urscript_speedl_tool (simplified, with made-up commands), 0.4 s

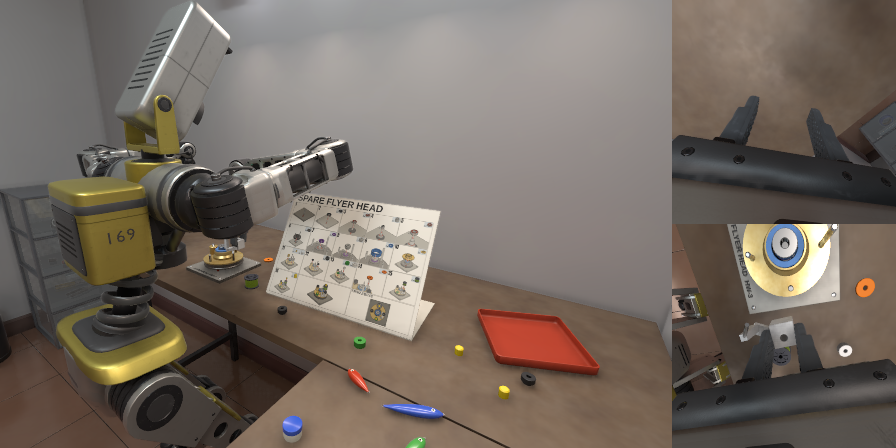R -285 329 955, -15 99 8, 51 1 86, 25. L -557 306 1283, 0 100 0, -98 0 18, 58. Base. Camera 453, 0 28 96, 100 -1 0

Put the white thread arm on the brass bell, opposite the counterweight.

right: speedl(in_tool([0.039, 0.009, 0.000, -0.02, 0.00, 0.14]), a=5)
right: rq_move(255)
left: speedl(in_tool([0.000, 0.000, 0.000, 0.00, 0.00, 0.00]), a=5)
left: rq_move(121)
set_base([0.000, 0.000, 0.000])
